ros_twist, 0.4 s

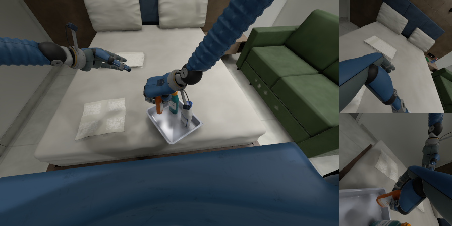R 587 -3 187, 37 -5 -93, 24 97 5, 33, tips 26 45 198, 36 103 199, 7 104 200, -22 98 194. L 766 173 320, 11 -85 -52, -90 -30 31, 154, tips 26 17 196, 37 -167 199, 7 -168 200, -22 -169 194. Camera 93 -6 735, 58 -7 -81, -12 -99 0

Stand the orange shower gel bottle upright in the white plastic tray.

right_twist: {linear: {x: 0.003, y: 0.001, z: -0.108}, angular: {x: 0.00, y: 0.00, z: 0.00}}
right_gripper: {position: 0.018}
right_thumb: {thumb_x: 0.000, thumb_y: 0.000, thumb_z: 0.000}
right_index: {index_x: 0.000, index_y: 0.000, index_z: 0.000}
right_middle: {middle_x: 0.000, middle_y: 0.000, middle_z: 0.000}
right_ring: {ring_x: 0.000, ring_y: 0.000, ring_z: 0.000}
left_twist: {linear: {x: 0.001, y: 0.000, z: -0.001}, angular: {x: 0.00, y: 0.00, z: 0.00}}
left_gripper: {position: 0.154}
left_thumb: {thumb_x: 0.000, thumb_y: 0.000, thumb_z: 0.000}
left_index: {index_x: 0.000, index_y: 0.000, index_z: 0.000}
left_middle: {middle_x: 0.000, middle_y: 0.000, middle_z: 0.000}
left_ring: {ring_x: 0.000, ring_y: 0.000, ring_z: 0.000}
